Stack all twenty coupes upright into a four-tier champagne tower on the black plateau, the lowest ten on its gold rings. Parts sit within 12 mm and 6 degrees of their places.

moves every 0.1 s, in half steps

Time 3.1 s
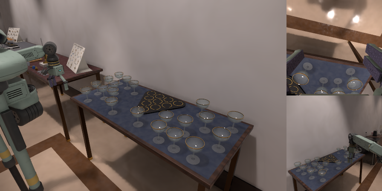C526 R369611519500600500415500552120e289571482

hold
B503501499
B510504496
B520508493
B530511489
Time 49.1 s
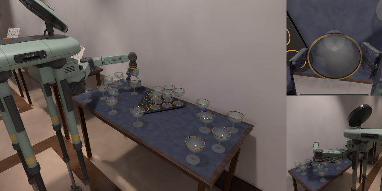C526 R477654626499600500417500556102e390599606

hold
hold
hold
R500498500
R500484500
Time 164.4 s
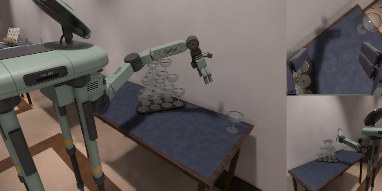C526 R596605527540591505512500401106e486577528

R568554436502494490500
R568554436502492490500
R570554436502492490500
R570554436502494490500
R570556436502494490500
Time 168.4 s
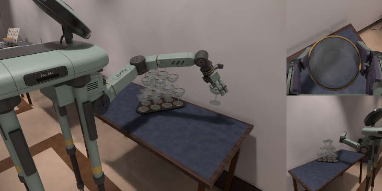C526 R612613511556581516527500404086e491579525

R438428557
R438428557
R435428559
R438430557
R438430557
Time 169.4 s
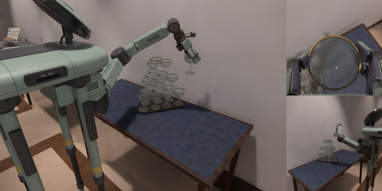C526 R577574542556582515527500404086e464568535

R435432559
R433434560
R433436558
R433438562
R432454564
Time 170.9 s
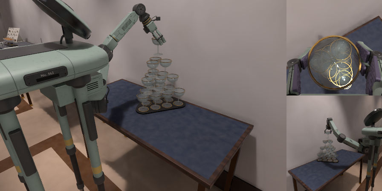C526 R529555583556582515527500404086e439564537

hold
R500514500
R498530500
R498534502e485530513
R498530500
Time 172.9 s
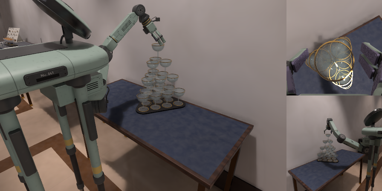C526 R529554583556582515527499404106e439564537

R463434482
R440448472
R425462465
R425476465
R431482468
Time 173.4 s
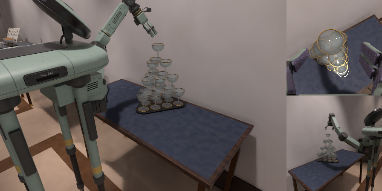C526 R513541575556582516528500404106e428559533

R450490476
R465494483
R483500493
R494500499
hold
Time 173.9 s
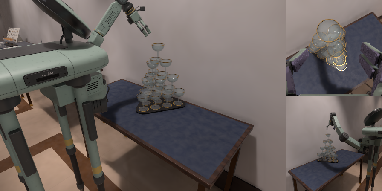C526 R504539571556582516528500404106e422559532

hold
hold
hold
hold
hold
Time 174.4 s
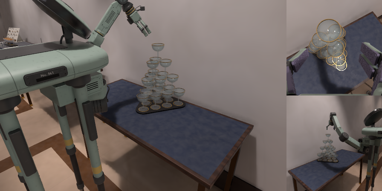C526 R504539571555582515527500404106e422559532

hold
hold
hold
hold
hold
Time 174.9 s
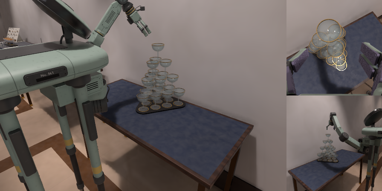C526 R504539571555582515527500404106e422559532

done
